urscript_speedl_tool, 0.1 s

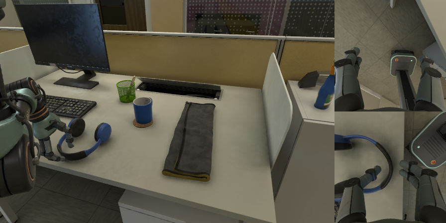R -365 475 546, 19 98 7, -32 13 -94, 40, tips 0 -29 145, 12 28 146, -12 28 146. L -894 381 516, 0 100 0, 89 0 45, 126, tips 0 75 145, 12 -74 147, -12 -74 147. Camera 1272, -2 52 86, 100 3 0

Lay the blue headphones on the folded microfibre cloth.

speedl(in_tool([-0.011, 0.009, 0.086, 0.00, 0.03, 0.00]), a=5) # right
rq_move(173) # right
set_thumb([0.000, 0.000, 0.000]) # right
set_index([0.000, 0.000, 0.000]) # right
set_middle([0.000, 0.000, 0.000]) # right
speedl(in_tool([0.000, 0.000, 0.000, 0.00, 0.00, 0.00]), a=5) # left
rq_move(0) # left
set_thumb([0.000, 0.000, 0.000]) # left
set_index([0.000, 0.000, 0.000]) # left
set_middle([0.000, 0.000, 0.000]) # left
